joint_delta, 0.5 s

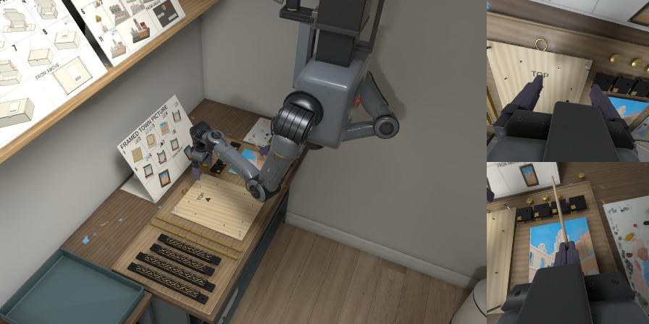R joints -49 -1 -20 121 21 -21 -12, 284 -148 89, 75 0 -66, 0 -100 -1, 5. L joints 10 -2 -23 91 9 -101 14, 464 91 103, 0 0 -100, 0 -100 0, 94. Torso joints 557. Base. Camera -240 1229 1370, 30 -67 -68, -90 -43 2

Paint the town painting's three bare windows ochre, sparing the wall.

R494503500494498511505495 L499500500501500500500500
